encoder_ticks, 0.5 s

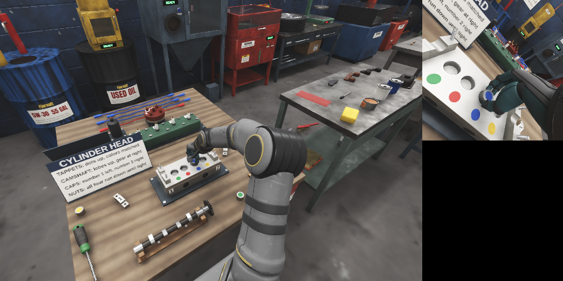R joints 56 33 40 104 -16 16 -13, 538 -147 86, -1 0 -100, 100 0 -1, 20, tips 13 23 104, 21 55 105, 6 55 105. Torso joints 535. Base. Camera 10 112 696, 64 -41 -65, -54 -84 0
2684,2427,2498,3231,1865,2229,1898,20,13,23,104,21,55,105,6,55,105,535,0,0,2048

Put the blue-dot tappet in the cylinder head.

2680,2432,2493,3229,1862,2225,1899,5,16,46,96,18,42,101,5,43,100,535,0,0,2048
